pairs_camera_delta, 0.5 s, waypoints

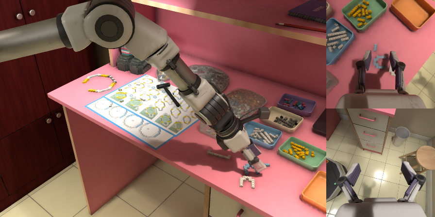R 138 375 409, 40 16 90, 90 11 -42, 96. L 254 137 904, 64 64 43, -1 56 -83, 46. Camera 673, -4 -83 -56

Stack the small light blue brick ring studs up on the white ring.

R: position x=+0 y=+0 z=+0 rotation rx=+0.0 ry=+0.1 rz=-0.1 | L: position x=+1 y=+19 z=+12 rotation rx=+0.0 ry=+0.1 rz=+0.2
